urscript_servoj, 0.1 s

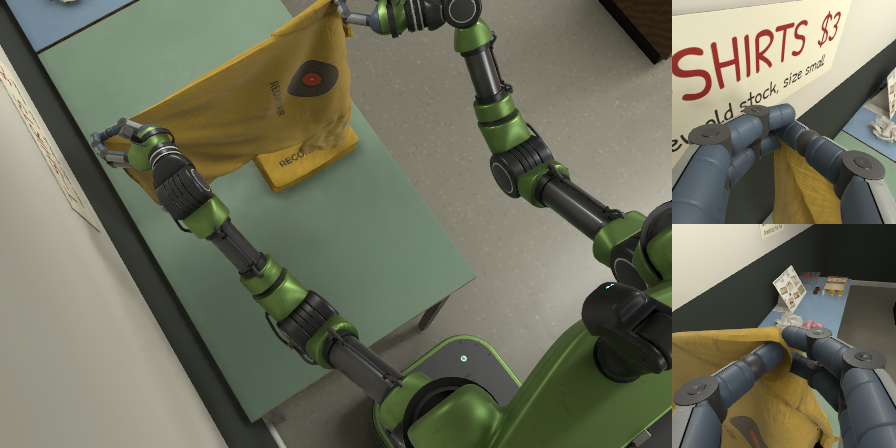R joints 6 46 85 66 -81 55, 841 -142 1487, 91 33 -26, 35 -94 0, 0, tips 0 -9 145, 12 7 147, -12 7 148. L joints 11 45 81 20 -52 85, 881 397 1447, 77 56 -30, 59 -81 0, 0, tips 0 3 144, 12 -1 145, -12 -6 147. Torso joints 840. Base. Camera 155 356 2715, 24 -16 -96, -59 -81 -1
servoj([0.1086, 0.8062, 1.4819, 1.1595, -1.4129, 0.9530]) # right
rq_move(255) # right
set_thumb([0.000, -0.009, 0.145]) # right
set_index([0.012, 0.007, 0.147]) # right
set_middle([-0.012, 0.007, 0.148]) # right
servoj([0.1843, 0.7889, 1.4162, 0.3499, -0.9021, 1.4878]) # left
rq_move(255) # left
set_thumb([0.000, 0.003, 0.144]) # left
set_index([0.012, -0.001, 0.145]) # left
set_middle([-0.012, -0.006, 0.147]) # left
set_torso([0.840])
set_base([0.000, 0.000, 0.0000])

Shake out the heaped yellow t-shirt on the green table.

servoj([0.1076, 0.7659, 1.5111, 1.1386, -1.4412, 0.9856]) # right
set_thumb([0.000, 0.016, 0.131]) # right
set_index([0.012, -0.013, 0.136]) # right
set_middle([-0.012, -0.014, 0.137]) # right
servoj([0.1833, 0.7497, 1.4331, 0.3299, -0.9113, 1.5255]) # left
rq_move(254) # left
set_thumb([0.000, -0.018, 0.132]) # left
set_index([0.012, 0.013, 0.137]) # left
set_middle([-0.012, 0.013, 0.137]) # left
